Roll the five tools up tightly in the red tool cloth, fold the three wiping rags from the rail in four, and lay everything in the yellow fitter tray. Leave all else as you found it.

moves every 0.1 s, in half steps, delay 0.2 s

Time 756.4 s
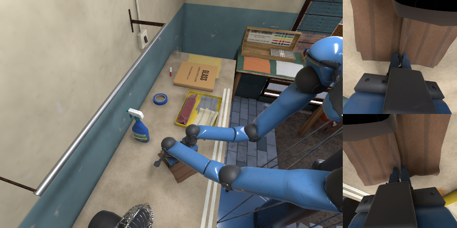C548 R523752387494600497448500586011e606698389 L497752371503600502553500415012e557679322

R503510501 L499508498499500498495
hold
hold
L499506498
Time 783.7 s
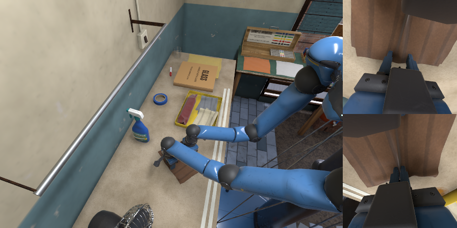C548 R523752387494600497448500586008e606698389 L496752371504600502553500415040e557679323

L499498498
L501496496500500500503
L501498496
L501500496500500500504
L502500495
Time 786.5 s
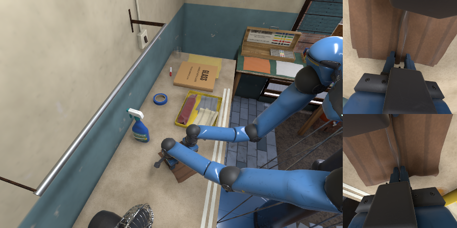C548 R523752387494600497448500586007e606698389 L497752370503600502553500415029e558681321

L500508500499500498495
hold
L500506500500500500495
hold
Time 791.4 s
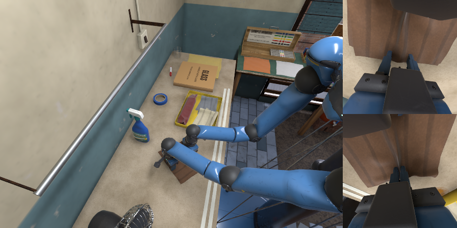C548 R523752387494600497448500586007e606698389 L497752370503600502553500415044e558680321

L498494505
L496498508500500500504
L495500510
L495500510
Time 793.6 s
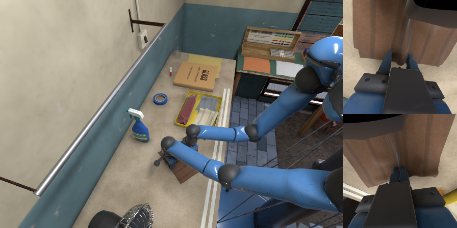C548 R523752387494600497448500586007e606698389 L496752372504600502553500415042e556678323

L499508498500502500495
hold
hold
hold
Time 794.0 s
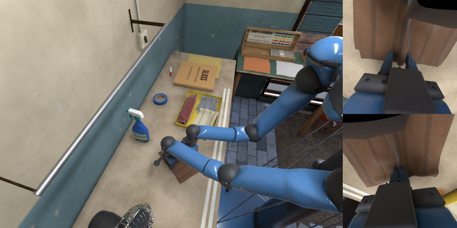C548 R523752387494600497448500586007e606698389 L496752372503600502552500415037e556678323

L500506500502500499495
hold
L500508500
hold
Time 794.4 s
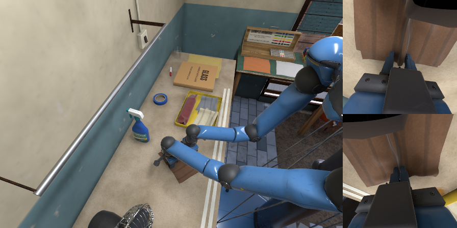C548 R523752387494600497448500586007e606698389 L496752372503600503552501415033e557679323

L500508500499500498494
hold
hold
hold
L501506497500500500494
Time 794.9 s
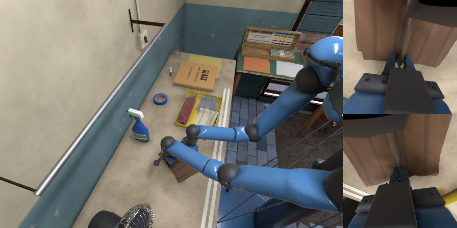C548 R523752387494600497448500586007e606698389 L496752372504600502552500415027e556678323

hold
L500508500
hold
L500508500500500500495
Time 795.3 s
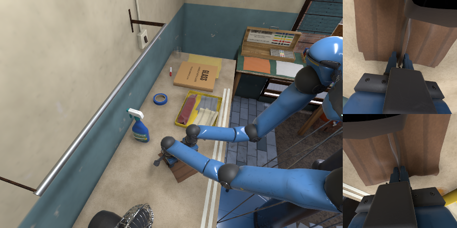C548 R523752387494600497448500586007e606698389 L496752372503600502552500415021e556678323

hold
hold
hold
L502508499499500498494
hold
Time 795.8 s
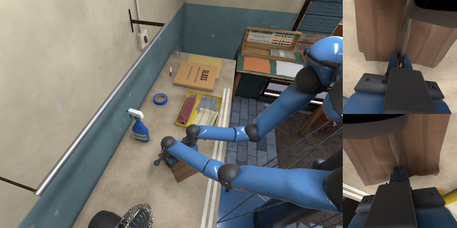C548 R523752387494600497448500586007e606698389 L496752372503600502552500415016e557678323

L499506498
hold
L500508500502500499497
hold
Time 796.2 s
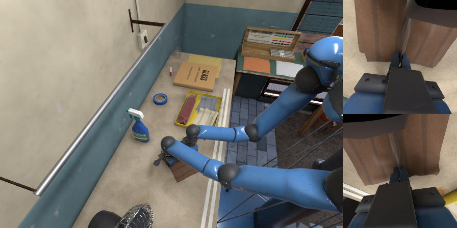C548 R523752387494600497448500586007e606698389 L496752372503600502552500415011e556678323

hold
hold
L502508499499500498495
hold
L499506498
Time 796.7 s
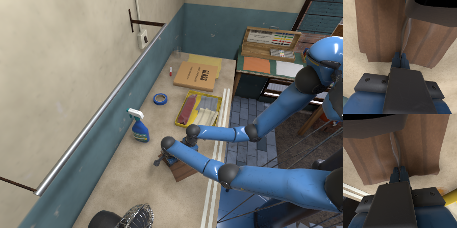C548 R523752387494600497448500586007e606698389 L496752372503600503552501415004e556678323

hold
hold
L500508500
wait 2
R502506499 L501504497
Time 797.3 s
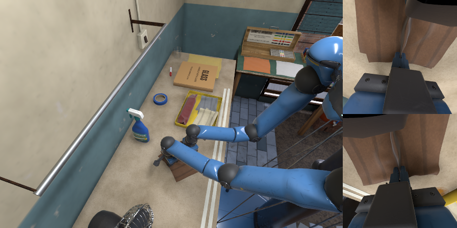C548 R523752387494600497448500586007e606698389 L496752372504600503552500415004e556678323

R502502499499502498500 L501500497500502500500
R500496500497504499500 L500496500500504500500
R500490500498504501500 L500488500498504501500
R502482499501502502500 L500480500500502500500
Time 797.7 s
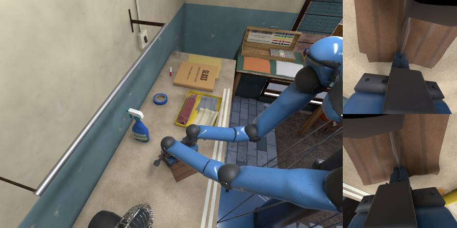C548 R523752387495600496449500586006e606698389 L496752372504600503551500414004e557679323

R502476499503500501495 L502474499
R500470500503500503500 L502468499503500501500
R498464501503500503500 L501466497503500503500
R500466500503498503500 L501466497503498503500
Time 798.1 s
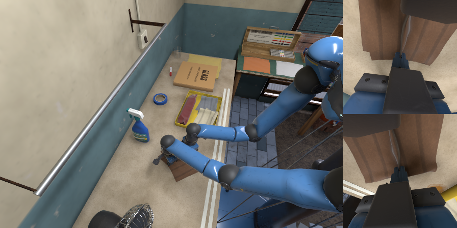C548 R523748387493600497450499587004e606699389 L496747372503600503550501413004e558680322

R500468500503498503500 L500468500504498501500
R501476502 L500476500
R498484501503500501500 L500484500503500501500
R500492500 L500492500
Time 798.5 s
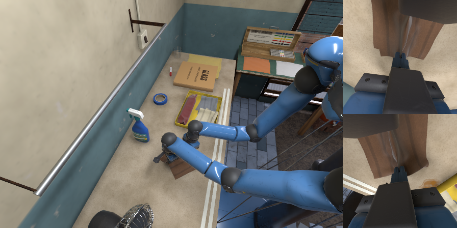C548 R523740387491600499450496586003e606699389 L496740372502600506551504414004e559682320

hold
hold
hold
hold
hold
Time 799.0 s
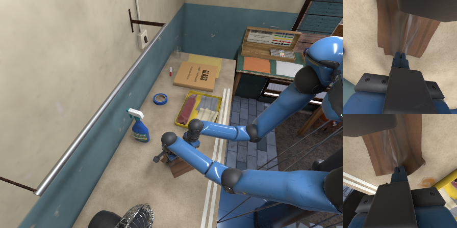C548 R523739387490600500450495586003e606698389 L496739372501600507551505414004e560682320

R501498502
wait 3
R501494502500498500500 L502492499501498502500
R501484502503496501500 L503484501503496501500
R503472503504496505500 L506474500505494502500
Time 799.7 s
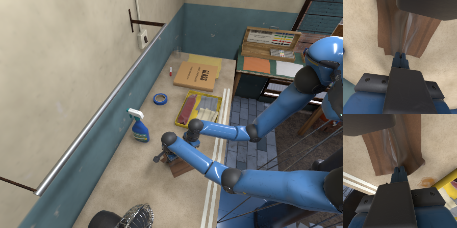C548 R523739388490600500450495586003e606698389 L496739372501600507551505414004e560682320

R504462505506494506500 L508464499508494504500
R505456507509492507500 L510456499510492505500
R503454508509492507500 L508454499510490505500
R503458509509492507500 L509456501508488506500
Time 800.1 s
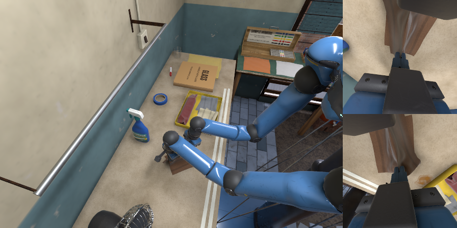C548 R523732389486599504446490584003e607699389 L498732372498599512555511417004e563686317

R503460509507490508500 L510460503508488506500
R505464515508490506500 L511464507508488506500
R505466520509488507500 L512466511509488507500
R505468526509486507500 L514468516509486507500
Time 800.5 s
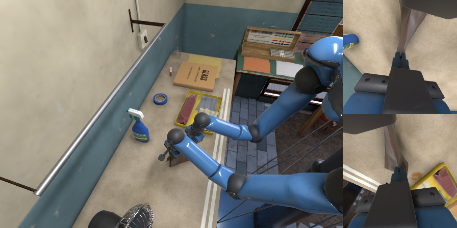C548 R524722391480598508441481579003e608699389 L500722372492598518561519423004e566688315

R505468534509486507500 L516468522509484507500
R505468539511486509500 L518468528510482509500
R504470543511484509500 L521470529510482509500
R506474547509482507500 L522474533507482508500
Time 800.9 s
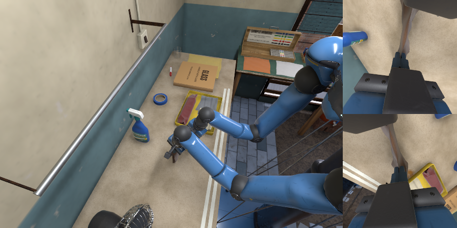C548 R525715397473595513435472571003e610700390 L503715376484596523568528433004e570690316

R508476548509484507500 L521476537507482508500
R509482550506484506500 L520480540507482508500
R510488552506484504500 L522486539505482507500
R511492556506486504500 L525492546503484503500
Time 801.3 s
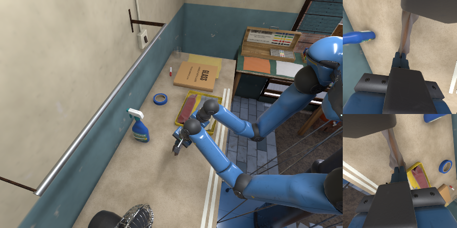C548 R527709408466593515428464560003e612700392 L508709384474593526575536444004e574690318

R513494561503486503500 L527496554503484503500
R515496573501484502500 L530496562503484503500
R517496581501482502500 L534496569501484502500
R520498582503484503500 L534496575501484502500
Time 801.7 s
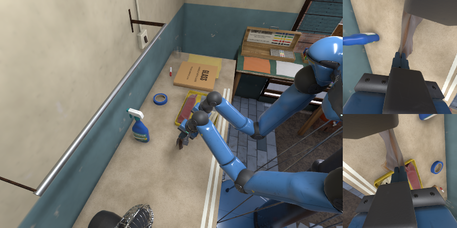C548 R529708421462591513423460550003e614700396 L513708395468591524580540456004e577689325

R519498580503486503500 L534498575501484502500
R517498573501486502500 L532498567501486502500
R515498562500488500500 L529496558503488501500
R512498547502492499500 L521498541503492501500
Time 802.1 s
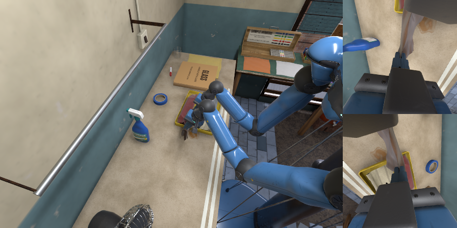C548 R533707439458590509418458540003e614700402 L521707411464591520584541466004e579683335

R508498529502496499500 L512498528500494500500
R504498511 L506498513
R501498504
hold
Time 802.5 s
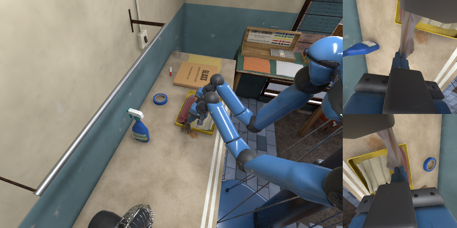C548 R535707448458591507416458535003e613699405 L525707420462591518586542471004e580679341

hold
hold
hold
R499500498500498500500
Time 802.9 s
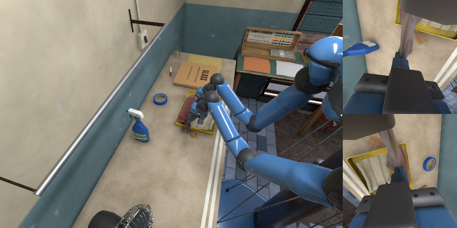C548 R535707448458591507416458535003e613699405 L525707419462591518586542471004e580679340

B500495500
B500488500
B499479500
B499471500
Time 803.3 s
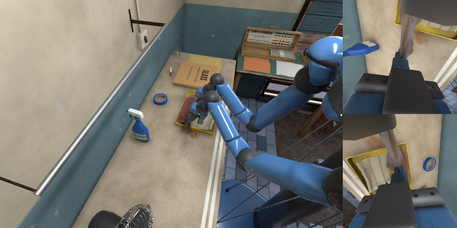C548 R536707449458591507416459534003e614699407 L525707420462591519586542471004e580680343

R505502509 B499463500
B499458500
B499454500
B499451500
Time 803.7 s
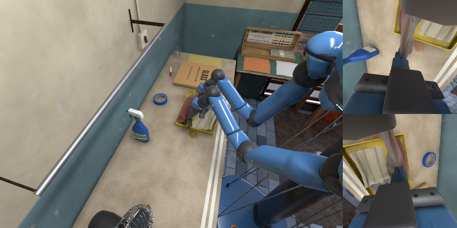C548 R540707463458591507416459534003e618699422 L529707434462591518586542471004e585680357

B499450500
B499450500
B499452500
B499455500
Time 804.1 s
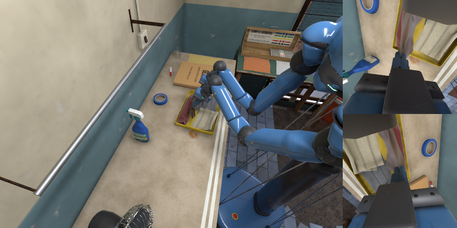C548 R546707484458591507416459534003e625699443 L535707455462591518586542471004e591680379

B499460500
R499498496 B499467500
L498498494 B499474500
B500482500
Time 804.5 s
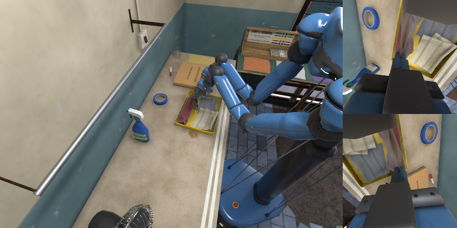C548 R552707503458591506416459534003e630699461 L541707474462591518586542471004e596679396

B500490500
hold
hold
hold
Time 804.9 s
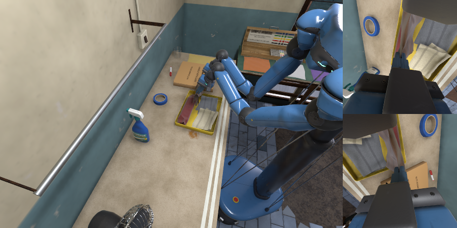C548 R554707509458591506416459534003e631699466 L543707481462591518586542471004e598679401

hold
hold
hold
hold
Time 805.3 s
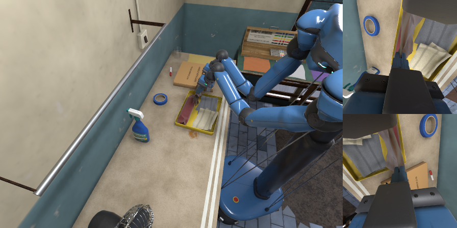C548 R553707508458591507416459534003e631699465 L543707479462591518586542471004e598680401

hold
hold
hold
hold
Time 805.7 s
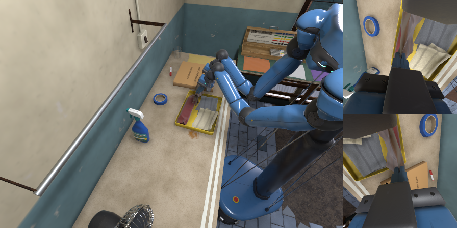C548 R553707509458591507416459534003e631699465 L543707480462591518586542471004e598679401

hold
R500500500 L500500500
R496504501 L496506501
R492510501 L492512501
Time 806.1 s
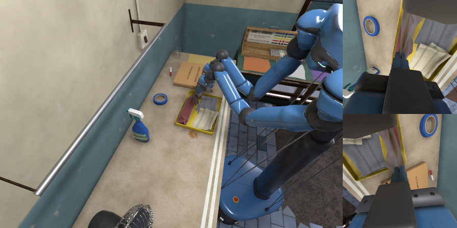C548 R553707509458591507416459534003e631699465 L543707480462591518586542471004e598679401

R488518502 L488520502
R484522503 L486526503501500497500
R487526505499500498500 L486530503
R491526503 L491530503
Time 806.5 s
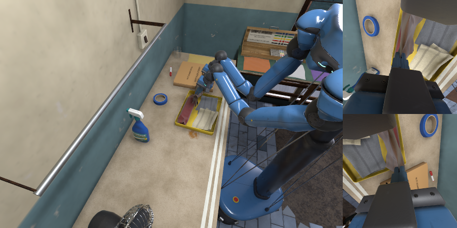C548 R551710509458591507416459534003e631699465 L541711480462591518586542471004e597679401

R494524500 L496530501499500498500
R499524498499498498500 L500530500
R502522499 L502528499499500498500
R504520499499500498500 L504526499
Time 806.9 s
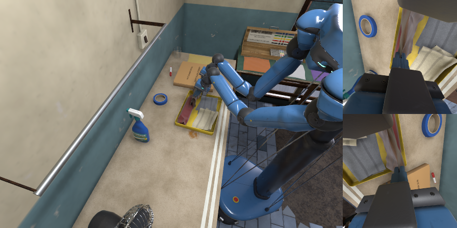C548 R549716510459591506415460535003e631699465 L539717481464591518587540471004e596679400

R509516497 L509518495499500498500
R515512495 L516514492
R525508491499500498500 L525508491
R533506486 L532506489499500498500
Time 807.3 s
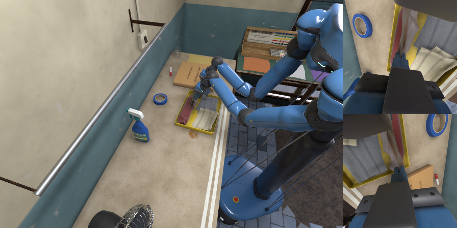C548 R551721509461592506415461535003e634700463 L540723480465592518587539470004e597681399

R536506488 L536508488
R536510488499500498500 L536508488
R534512488499498496500 L533512486499500498500
R530514489499498496500 L532514489499500496500
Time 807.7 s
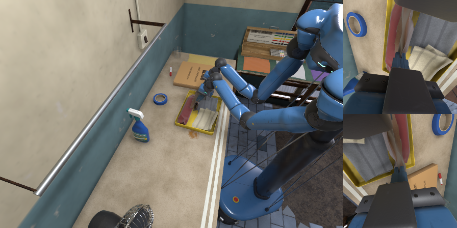C548 R558722507461592505414462535003e639701459 L547725478466592518588538470004e601685396

R530516488499500496500 L530516489498500494500
R530518489498500494500 L530516488498500494500
R532522489498500494500 L531518487498500494500
R532524489499500496500 L532520489498500494500
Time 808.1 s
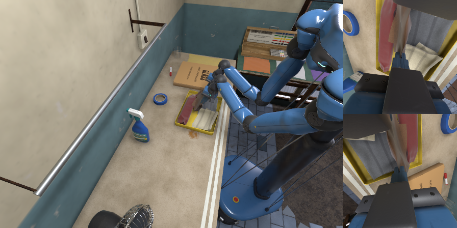C548 R565726504464593504413465535003e644702456 L554728475469593517589535470004e604687393

R534528488501498496500 L534524488
R535532486 L536528488499500498500
R533536486499500498500 L534530488499500498500
R530536489 L530532488499500496500
